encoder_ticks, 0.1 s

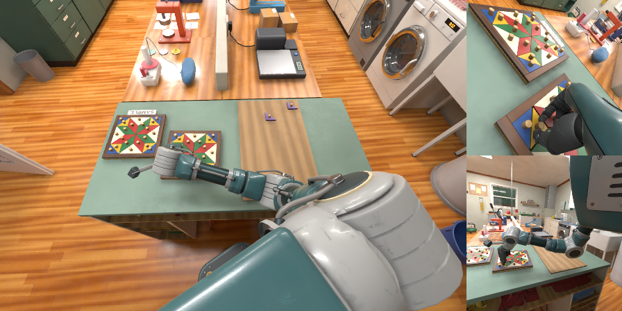R joints 20 14 -45 98 -6 -81 55, 515 -15 35, -1 -1 -100, 99 -16 -1, 3, tips 15 33 125, 16 59 125, 6 44 69, -10 41 61, -22 40 55. Torso joints 851. Base. Head -32 60. Camera 109 -37 695, 42 -26 -87, -52 -85 0
2273,2210,1539,3166,1980,1125,2672,3,15,33,125,16,59,125,6,44,69,-10,41,61,-22,40,55,851,0,0,2048,1689,2734

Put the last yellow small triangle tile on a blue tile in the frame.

2276,2208,1540,3175,1982,1114,2670,8,15,29,125,15,64,125,6,44,70,-10,41,62,-21,40,55,851,0,0,2048,1689,2734
